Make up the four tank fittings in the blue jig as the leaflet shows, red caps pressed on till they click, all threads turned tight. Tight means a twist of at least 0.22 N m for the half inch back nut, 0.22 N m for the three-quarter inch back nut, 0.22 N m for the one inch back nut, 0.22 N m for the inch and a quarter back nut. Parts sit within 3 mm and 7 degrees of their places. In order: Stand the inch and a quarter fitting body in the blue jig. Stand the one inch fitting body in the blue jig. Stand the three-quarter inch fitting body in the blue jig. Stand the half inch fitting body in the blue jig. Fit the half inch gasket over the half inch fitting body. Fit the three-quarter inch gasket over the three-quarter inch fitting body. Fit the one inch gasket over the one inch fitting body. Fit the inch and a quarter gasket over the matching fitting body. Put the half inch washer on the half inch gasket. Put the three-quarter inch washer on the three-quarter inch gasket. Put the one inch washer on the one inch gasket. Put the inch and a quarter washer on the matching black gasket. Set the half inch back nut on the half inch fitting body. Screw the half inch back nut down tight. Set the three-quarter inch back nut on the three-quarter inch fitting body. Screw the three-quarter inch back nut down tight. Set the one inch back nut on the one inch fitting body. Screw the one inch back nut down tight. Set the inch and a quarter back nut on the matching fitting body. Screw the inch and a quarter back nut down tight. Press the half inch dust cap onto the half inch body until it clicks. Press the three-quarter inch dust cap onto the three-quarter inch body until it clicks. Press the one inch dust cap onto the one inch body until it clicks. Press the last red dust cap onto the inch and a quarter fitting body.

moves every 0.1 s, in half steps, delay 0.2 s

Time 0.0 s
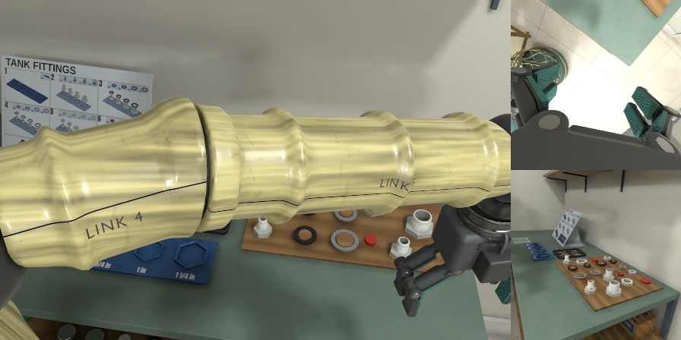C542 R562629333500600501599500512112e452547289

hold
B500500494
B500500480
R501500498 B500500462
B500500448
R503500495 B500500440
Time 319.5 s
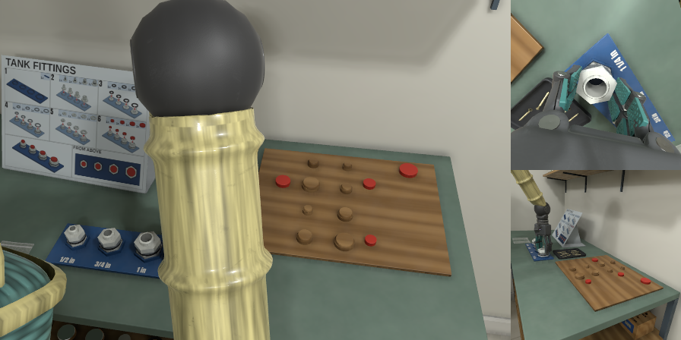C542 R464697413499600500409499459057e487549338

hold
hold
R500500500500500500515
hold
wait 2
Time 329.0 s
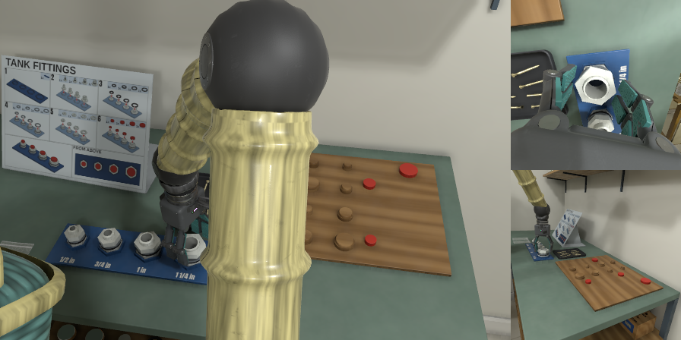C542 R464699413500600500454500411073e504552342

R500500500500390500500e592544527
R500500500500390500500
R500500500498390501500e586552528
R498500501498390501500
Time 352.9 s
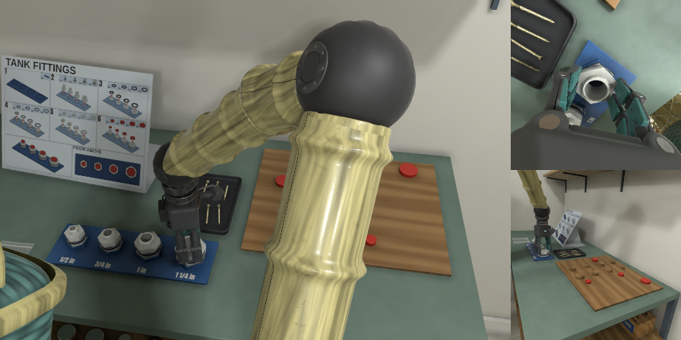C542 R464700412499600500513500401057e524560349

R501502502501500497500
R500498500501490497500
R497490499500476500500
R499480498500454500500e547516503
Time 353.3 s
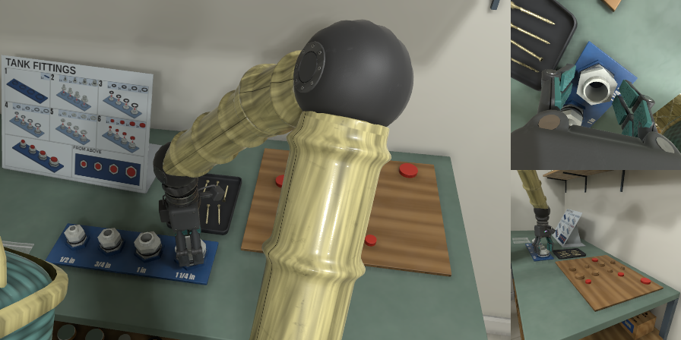C542 R464700413500600500514500401075e523560349

R500474500500434500500e563524504
R501468502500416500500e573532504
R501464502500406500500e576538506
R500466500500410500500e568538506
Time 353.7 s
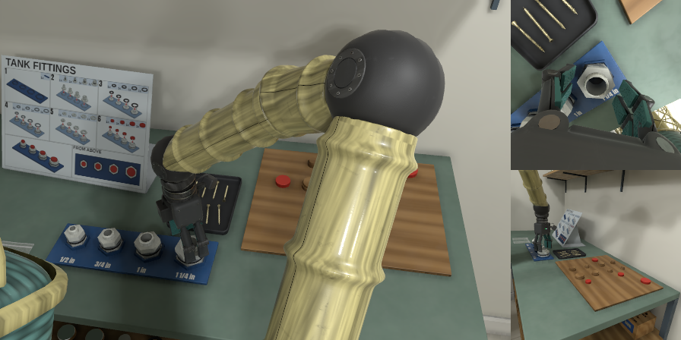C542 R464695413500600500551500414075e532562349

R500472500500424500500e553534505
R500480500500446500500
R498488501500466500500
R498494501498484501500
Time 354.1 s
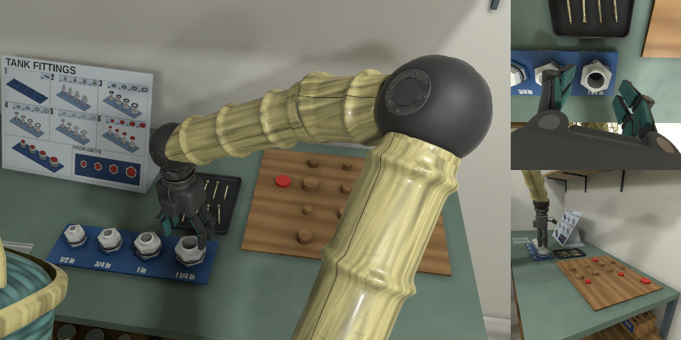C542 R464689413500600501592500460075e546570350

hold
R500500500500500500500
hold
R502500499500502500464
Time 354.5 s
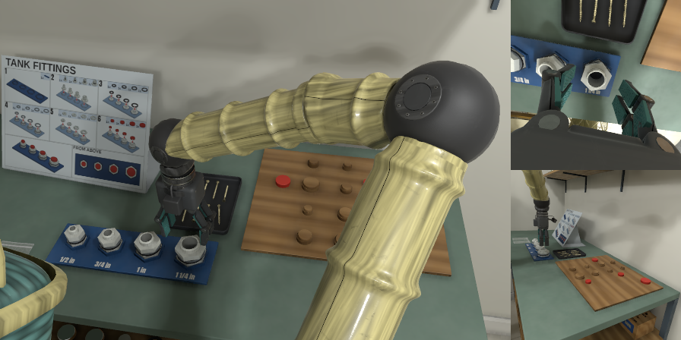C542 R464687413500600500595500470075e549572350

R511500501500506500500
R524500502500510500500
R546498503500516500500e527500480
R567500504500524500500e538502470
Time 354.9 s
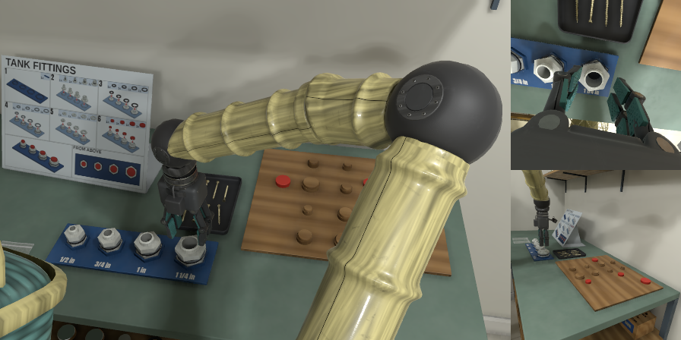C542 R466688413500600500595500468044e549572350

R587500506500532500500e546500461
R597498507499536498500e550500455
R601498505499538498500e549502453
R602500507499538498500e547502452
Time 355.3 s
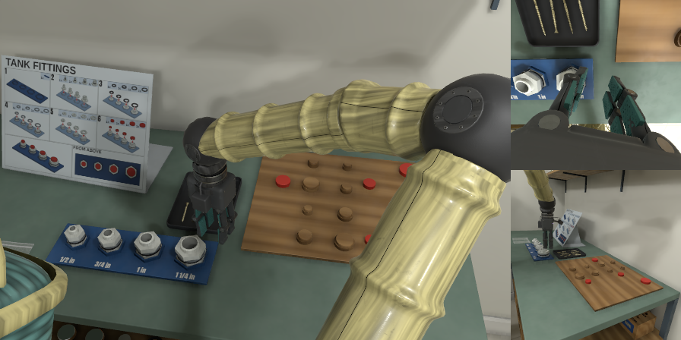C542 R481687414500600500586500450039e557572343

R602500507502538499500e543504453
R602500507501538497500e539504455
R602500507499536498500e538506457
R603502509499534498500e537510460
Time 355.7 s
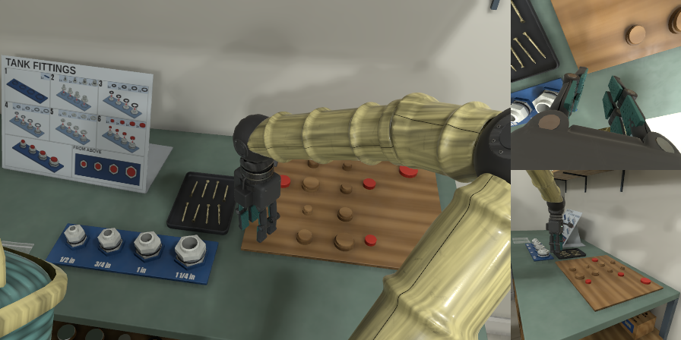C542 R504688415499600500569501427039e568573333

R604508508499530498500e536512464
R604514508499528498500e538516468
R604516508501524497500e536520471
R604522508501518497500e535524473
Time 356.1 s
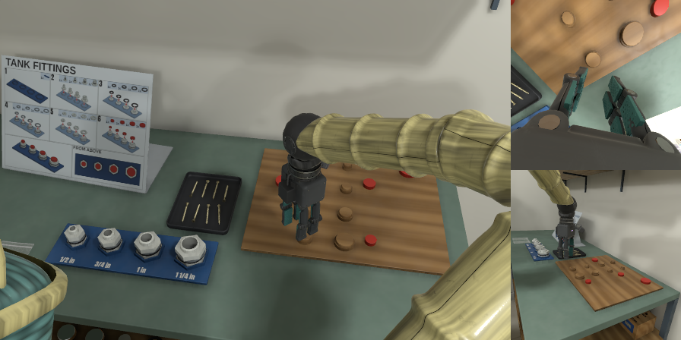C542 R526689417500600500549500413039e577576324

R603526509500514500500e537528479
R600530508500510500500e537530483
R591530507501508497500e531530487
R576528506e525528492
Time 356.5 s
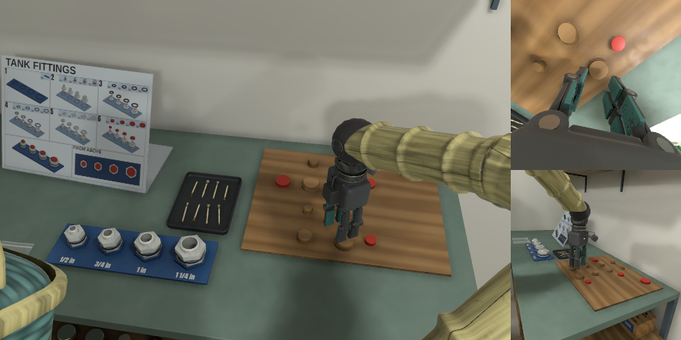C542 R549694418499600500537500407039e586582318

R553520505e516520497
R533512503499500498500e508512499
R513506500
R502500499
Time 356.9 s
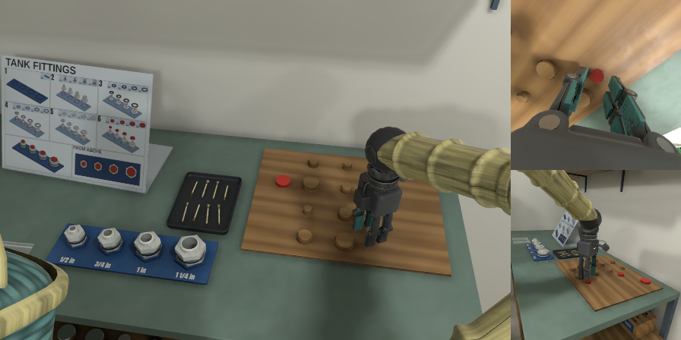C542 R564700419500600500534500406039e592588315

R498498501
hold
hold
R499510504
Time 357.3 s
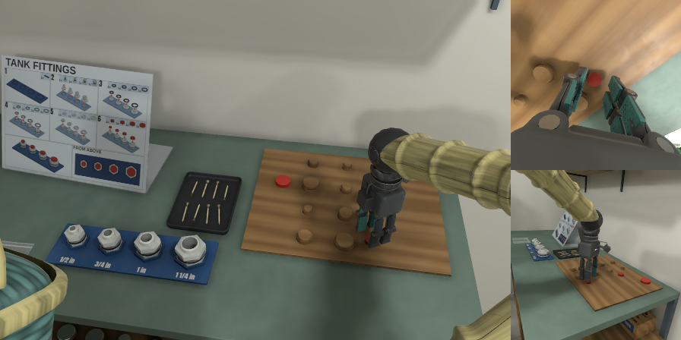C542 R565700419500600500534500406039e592588315

R498520507
R499526504
R501526502
R498514501
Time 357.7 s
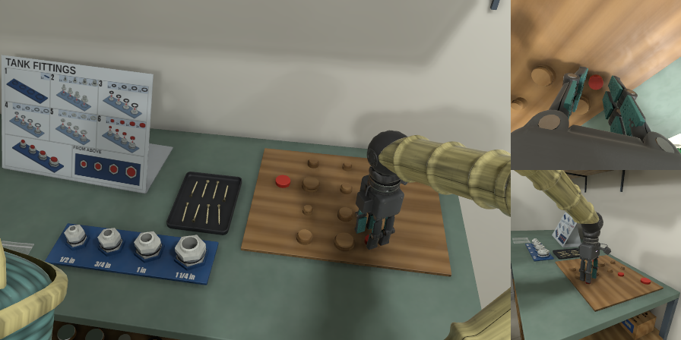C542 R565703420500600500534500406039e592589317

R498504501
hold
R499498498500500500475
hold
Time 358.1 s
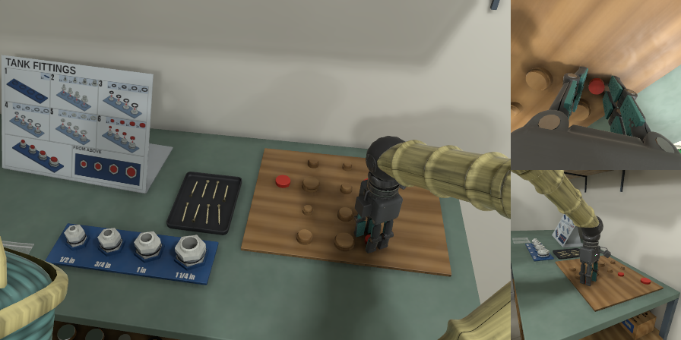C542 R565706420500600500534500406039e592589319

hold
R498500501
hold
hold
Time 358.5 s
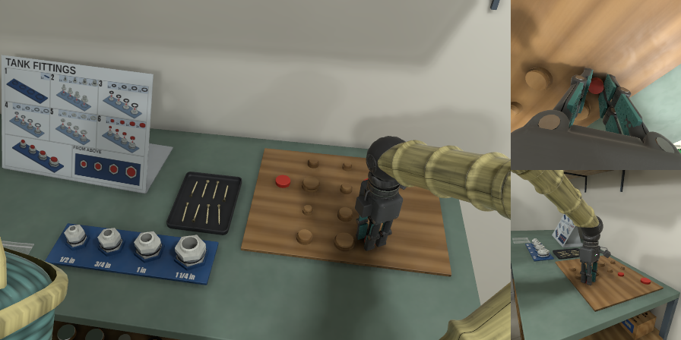C542 R565706420500600500534500406023e592589319

R500488500e506502492
R498472501
R489452499500498500500
R475440500500496500500
R441454501500490500500e482476502
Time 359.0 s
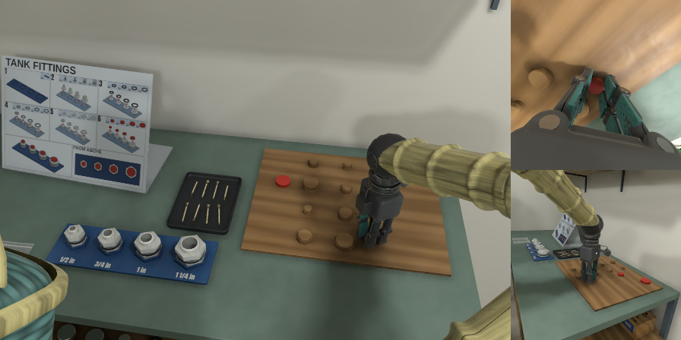C542 R565703420500600500534500406023e592589317

R408478504500484500500e472480524
R393494503500480500500e464480538
R391496504500480500500e463480540
R391496502500480500500e462482543
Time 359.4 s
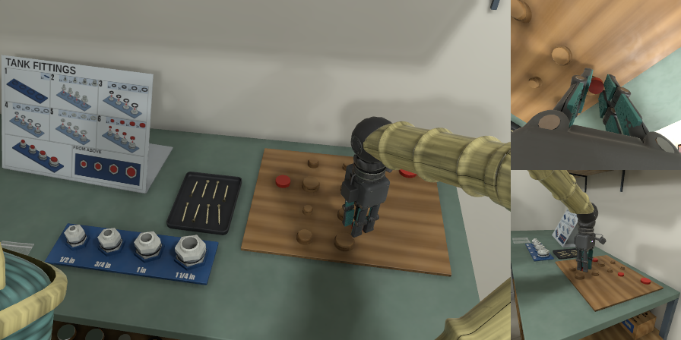C542 R553694421500600500541500409023e588584318

R391496502499480503500e458482544
R391496504499480503500e456484543
R391496504501482502500e454486545
R391498504501482502500e451486547
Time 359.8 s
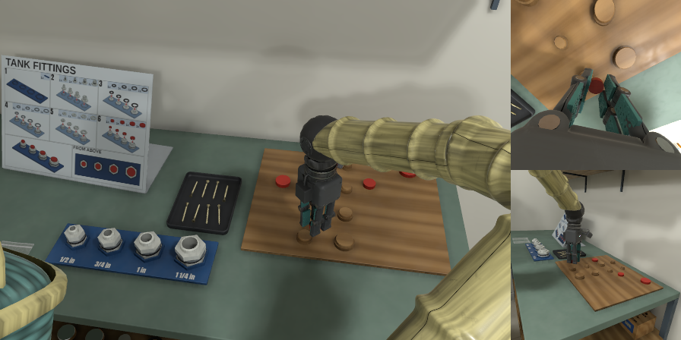C542 R530693421501600500554499416023e578579327

R391496504501480502500e449486547
R391496504500480500500e447490548
R391496504500480500500e444492547
R391496504501480502500e442494546
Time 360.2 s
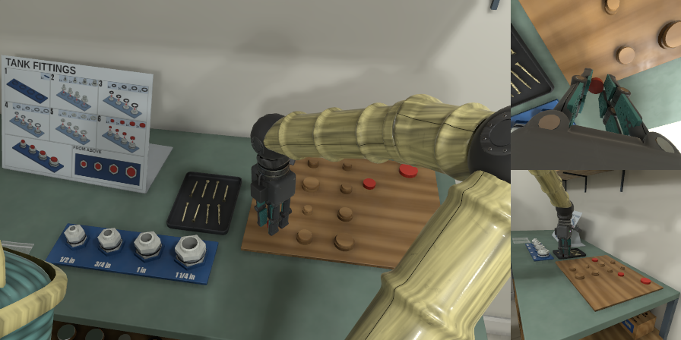C542 R506693423501600500566500425023e567575338

R391496504501480502500e442494546
R391494504499480503500e438496547
R391496504499482503500e435498546
R391496504501482502500e435500544
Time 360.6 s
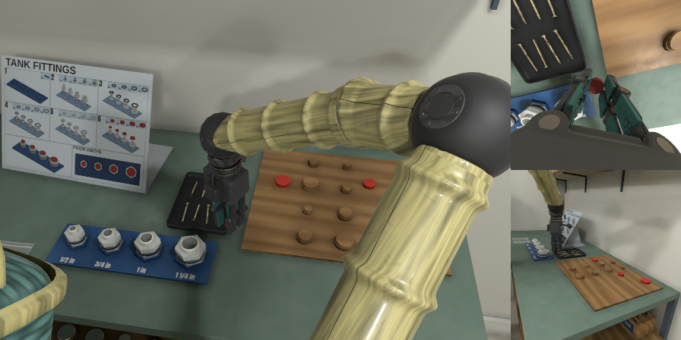C542 R483692423501600500576500435023e554573348

R391496504501480502500e434502542
R393496503500480500500e431506541
R394496505500480500500e431508539
R392496506501480502500e429508539
